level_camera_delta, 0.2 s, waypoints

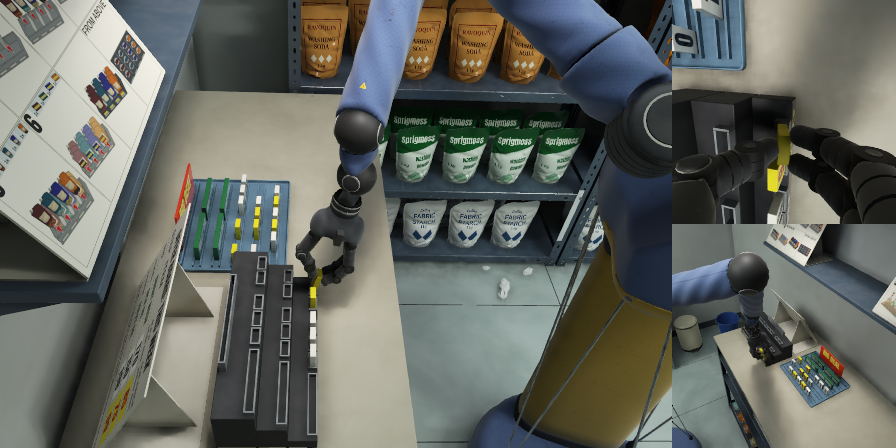R 10 946 818, -23 97 -9, 97 23 0, 8, tips 0 -16 176, 15 14 178, -15 14 178. Base. Camera 1037, 3 70 71, 100 -5 0

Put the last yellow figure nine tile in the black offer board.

R493503497505499489492t500507497i500495498m500495498 B500500500
